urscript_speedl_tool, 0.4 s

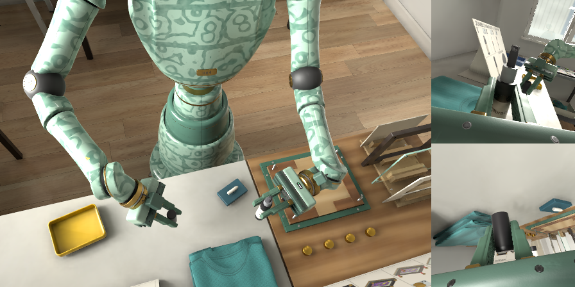R -51 863 277, 69 70 -17, 24 0 97, 24. L 162 773 276, -88 0 -48, -48 -1 88, 24. Base. Camera 945, 6 86 50, 100 -7 0

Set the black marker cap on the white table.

speedl(in_tool([0.048, -0.011, 0.016, 0.01, 0.00, 0.01]), a=5) # right
rq_move(255) # right
speedl(in_tool([0.000, 0.000, 0.000, 0.00, 0.00, 0.00]), a=5) # left
rq_move(255) # left
set_base([0.000, 0.000, 0.000])
